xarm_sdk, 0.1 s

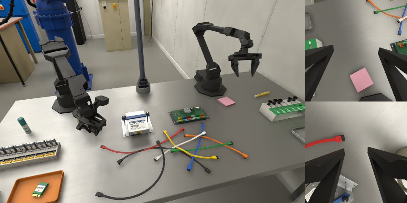R 437 -275 91, -12 -1 -99, -61 -79 9, 34. L 309 494 234, 60 -10 -79, -26 -96 -7, 66. Camera 998 -104 646, -79 13 -60, 17 99 -1
right.set_servo_cartesian([437.1, -275.4, 91.2, 175.1, 5.2, -38.2])
right.set_gripper_position(438)
left.set_servo_cartesian([308.8, 494.1, 234.3, -174.8, -37.1, -18.1])
left.set_gripper_position(850)

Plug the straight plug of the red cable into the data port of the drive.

right.set_servo_cartesian([444.9, -269.9, 80.1, 174.6, 6.5, -17.1])
left.set_servo_cartesian([309.0, 494.1, 234.3, -174.8, -37.1, -18.2])
